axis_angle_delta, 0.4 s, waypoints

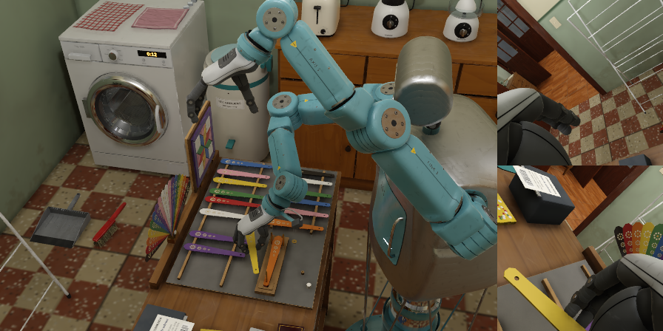R 485 -61 106, 3 -2 -100, 100 5 3, 18, tips 15 29 125, 24 62 126, 6 62 126. L 534 51 636, 0 0 -100, -100 0 0, 96, tips 15 12 123, 21 -106 124, 4 -106 125. Base. Camera 574 944 1225, -7 -77 -63, -99 12 -4

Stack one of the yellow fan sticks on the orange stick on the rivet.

right position: -5.0 -0.5 -0.3; rotation: -0.04 0.01 -1.00 21.2; gripper: 0.3; thumb: -0.1 0.7 -0.1; index: 0.0 -0.3 -0.1; middle: 0.0 -0.4 -0.2
left position: 0.0 0.0 0.0
base: 0.0 0.0 0.0
